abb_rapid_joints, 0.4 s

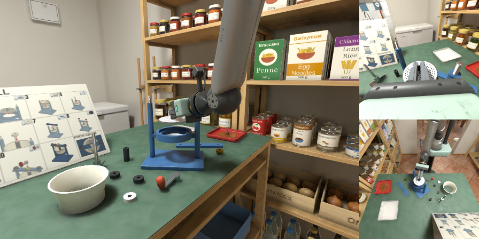R joints 26 33 -2 128 163 56 6, 590 -240 177, 93 -24 -28, -25 -97 1, 7. Torso joints 579. Base. Camera 166 212 292, 65 -73 -22, -75 -66 -2
MoveAbsJ [26.4,32.9,-2.4,128.4,163.4,56.2,6.3], vmax, fine, tool0;
g_MoveTo 7.0;
Set_torso [578.7];
Set_base [0.0,0.0,0.0];

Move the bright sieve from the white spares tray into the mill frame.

MoveAbsJ [15.9,37.5,-13.9,128.2,164.3,61.3,12.1], vmax, fine, tool0;
g_MoveTo 0.0;
Set_base [-0.2,0.0,0.0];
